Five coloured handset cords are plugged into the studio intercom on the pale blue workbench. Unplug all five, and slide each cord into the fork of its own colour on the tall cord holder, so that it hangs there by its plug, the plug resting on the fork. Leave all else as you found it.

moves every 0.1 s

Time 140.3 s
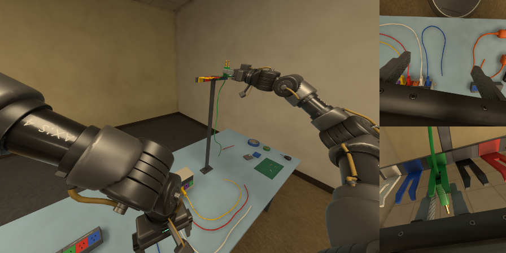C526 R548507429440486579421500439027e619548329 L485609291500600500410500457110e438499275 E475526

R516498478
R521500470500500499500
R515513468496500496500
R501531471492500493500
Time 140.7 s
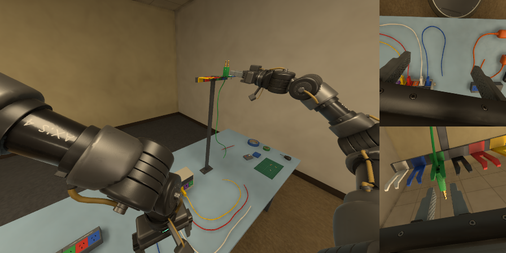C526 R554508419440488579420500439027e627550322 L485609291500600500410500457110e438499275 E475526

R487546477489499490500
R478554483487499489500
R476556485486499488500
R476557485487499488500e497497503
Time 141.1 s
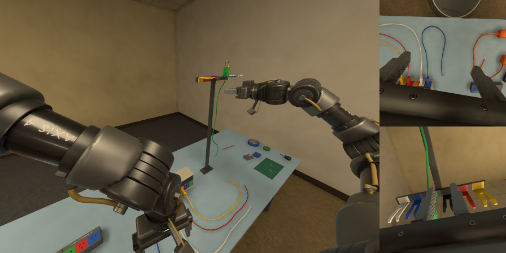C526 R546532410439514578421502439027e629552319 L485609291500600500410500457110e438499275 E475526

R477556484487499488500
R477555483487499488500
R477555483486499488500
R477555483486499488500
